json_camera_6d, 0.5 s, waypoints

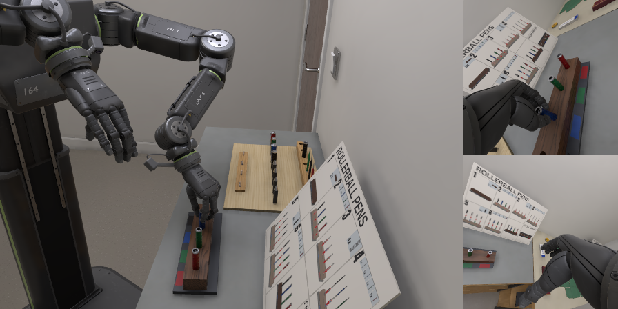R -193 -18 602, -2 88 47, 81 29 -51, 81, tips 13 -10 103, 18 89 104, 3 90 105, -11 90 102, -24 88 86. L -70 142 891, 0 89 46, -76 -30 58, 9, tips 12 -27 105, 20 -49 106, 5 -50 106, -8 -36 48, -19 -35 44. Base. Camera 616, 2 -89 -46
{"right": {"position": [-0.193, -0.018, 0.602], "rotation": [0.583, -0.366, 0.725, 0.812, 0.288, -0.507], "gripper": 0.081, "thumb": [0.013, -0.010, 0.103], "index": [0.018, 0.089, 0.104], "middle": [0.003, 0.090, 0.105], "ring": [-0.011, 0.090, 0.102], "little": [-0.024, 0.088, 0.086]}, "left": {"position": [-0.070, 0.142, 0.891], "rotation": [-0.655, 0.346, -0.672, -0.756, -0.302, 0.581], "gripper": 0.009, "thumb": [0.012, -0.027, 0.105], "index": [0.020, -0.049, 0.106], "middle": [0.005, -0.050, 0.106], "ring": [-0.008, -0.036, 0.048], "little": [-0.019, -0.035, 0.044]}, "base": [0.000, 0.000, 0.000]}

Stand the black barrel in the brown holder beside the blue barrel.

{"right": {"position": [-0.193, -0.018, 0.602], "rotation": [0.583, -0.366, 0.725, 0.812, 0.287, -0.508], "gripper": 0.081, "thumb": [0.013, -0.010, 0.103], "index": [0.018, 0.089, 0.104], "middle": [0.003, 0.090, 0.105], "ring": [-0.011, 0.090, 0.102], "little": [-0.024, 0.088, 0.086]}, "left": {"position": [-0.057, 0.098, 0.885], "rotation": [-0.619, 0.359, -0.699, -0.786, -0.284, 0.550], "gripper": 0.025, "thumb": [0.012, -0.021, 0.105], "index": [0.020, -0.058, 0.106], "middle": [0.005, -0.058, 0.105], "ring": [-0.008, -0.035, 0.052], "little": [-0.019, -0.034, 0.047]}, "base": [0.000, 0.000, 0.000]}
